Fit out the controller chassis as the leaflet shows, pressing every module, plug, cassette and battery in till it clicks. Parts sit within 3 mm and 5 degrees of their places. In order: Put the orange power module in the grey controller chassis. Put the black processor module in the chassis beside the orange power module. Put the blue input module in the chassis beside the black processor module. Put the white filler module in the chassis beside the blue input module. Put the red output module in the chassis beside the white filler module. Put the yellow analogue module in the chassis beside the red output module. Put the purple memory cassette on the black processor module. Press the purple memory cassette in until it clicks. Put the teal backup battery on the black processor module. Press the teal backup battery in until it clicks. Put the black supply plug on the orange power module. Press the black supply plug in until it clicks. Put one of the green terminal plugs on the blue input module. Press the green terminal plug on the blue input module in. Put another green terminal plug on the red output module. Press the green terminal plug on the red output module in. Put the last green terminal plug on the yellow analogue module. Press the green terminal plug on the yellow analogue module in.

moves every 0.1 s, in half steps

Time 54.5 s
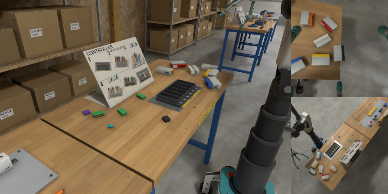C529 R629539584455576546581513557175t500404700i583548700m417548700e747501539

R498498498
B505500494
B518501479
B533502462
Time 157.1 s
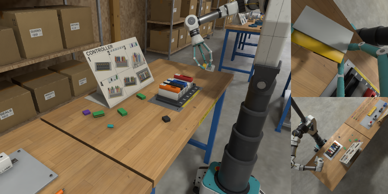C529 R596608554534585460471469410088t500393695i518513700m483513700e655520594

R470470458465468554500e552502497
R472476459469466556500e556506495
R472478461473466559500
R474482461475468561500
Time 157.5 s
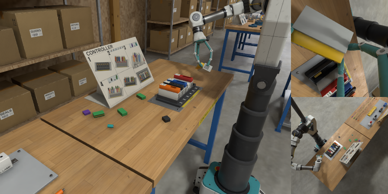C529 R590604547515584448504447415087t500393695i518513700m483513699e664521593

R474486461479468563500
R474488461481470563500
R474492461485470565500
R474494463489470566500
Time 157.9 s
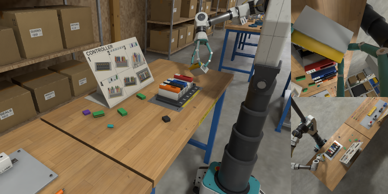C529 R583602540495579439540446426087t500393695i518513700m483513699e673523591

R476496461493472568500
R474500461495474568500
R474504459499476568500
R474508459501478568500
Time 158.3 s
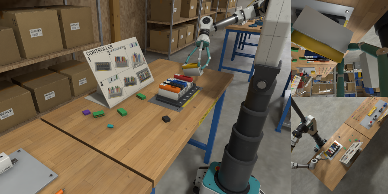C529 R578602533476571433570465438087t500393695i518513700m483513699e680525589

R474516461503480564500
R476526461503484554500
R478536467504488542500
R483538475503494526500
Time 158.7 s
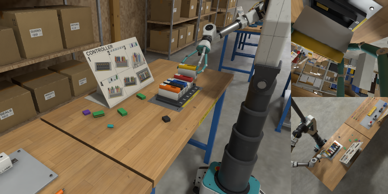C529 R572606527461561431584492446087t500393695i518513700m483513699e683529588

R491534484
R496522492502500504500
hold
hold
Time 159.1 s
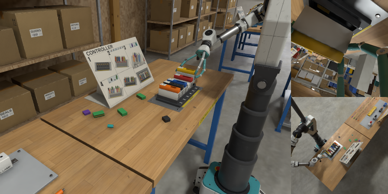C529 R571611525458559431585497447087t500393695i518513700m483513699e681532588

R500496496
hold
R500496496
R502500498500500500500
R504504498498498500500
R504508498
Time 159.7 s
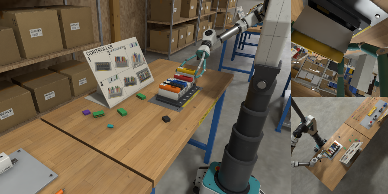C529 R571611525459559431585497447087t500393695i518513700m483513699e681532588

R502510498498498500500
R500510498
R500510498e496500502
R500510498
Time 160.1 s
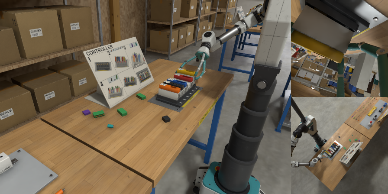C529 R571613525459558429585496448087t500393695i518513700m483513699e681533588

R500510498
R500510496
R502512496
R500512496
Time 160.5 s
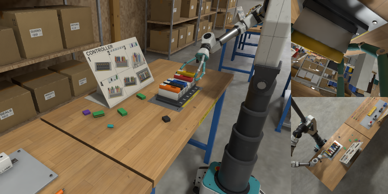C529 R571615525459558429585496448087t500393695i518513700m483513700e680533588

R500512498
R500514498
R500514498
R500514498
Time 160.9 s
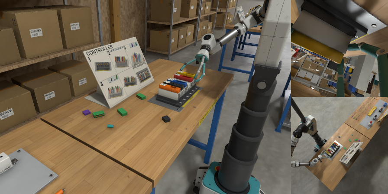C529 R571617525459558430585496448087t500393695i517513699m483513700e679534588

R500514498
R500518498
R500520498
R500522498
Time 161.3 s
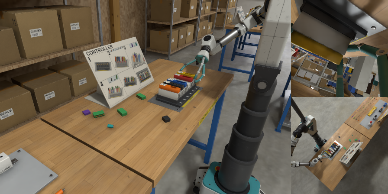C529 R571619525459558430585498448087t500393695i515513699m481512700e679535588

R500522498
R500522498
R498524498
R498496498500500496500
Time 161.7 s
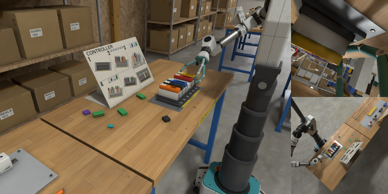C529 R571620525458558430585499448087t500393694i513513698m479512700e679536588

hold
hold
hold
hold
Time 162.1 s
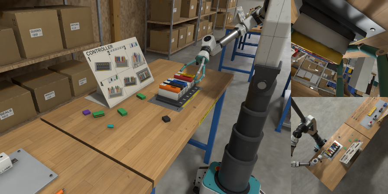C529 R571619525458558430585498448087t500393695i515513699m480512700e679535588

hold
R502498494498502496500
R504494492
R509492490
R513492489
